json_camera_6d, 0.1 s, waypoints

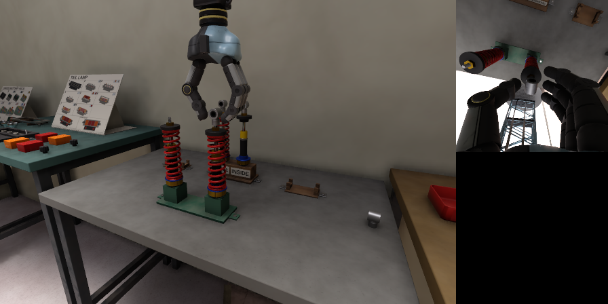R -28 -96 546, 1 95 30, 96 7 -27, 43, tips 0 -34 176, 30 31 178, 0 32 178, -30 32 178. Camera 343, 0 -95 -30
{"arm": {"position": [-0.028, -0.096, 0.546], "rotation": [0.278, -0.290, 0.916, 0.960, 0.070, -0.269], "gripper": 0.043, "thumb": [0.000, -0.034, 0.176], "index": [0.030, 0.031, 0.178], "middle": [0.000, 0.032, 0.178], "ring": [-0.030, 0.032, 0.178]}}

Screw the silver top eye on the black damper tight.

{"arm": {"position": [-0.028, -0.096, 0.546], "rotation": [-0.437, -0.265, 0.860, 0.899, -0.142, 0.413], "gripper": 0.043, "thumb": [0.000, -0.034, 0.176], "index": [0.030, 0.031, 0.178], "middle": [0.000, 0.032, 0.178], "ring": [-0.030, 0.031, 0.178]}}
